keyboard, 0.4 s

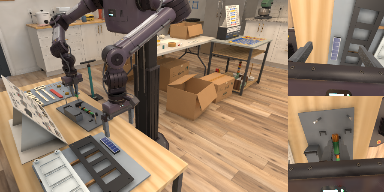R -428 526 1068, 0 100 0, 67 0 74, 13. L -102 462 636, 0 100 0, -71 0 -71, 110. Base. Camera 618, -1 46 89, 100 1 0

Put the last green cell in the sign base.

R> d30 f33 s31 x13 L> s1
